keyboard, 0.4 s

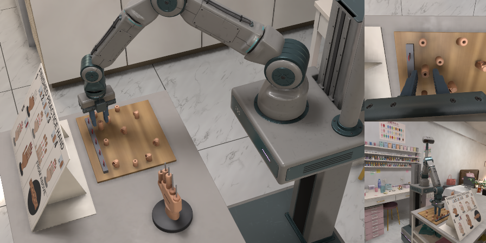R -291 1419 1414, -1 100 0, 90 1 43, 31. Base. Camera 1470, -1 71 70, 100 1 0

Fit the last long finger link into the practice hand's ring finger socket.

> f11 w1
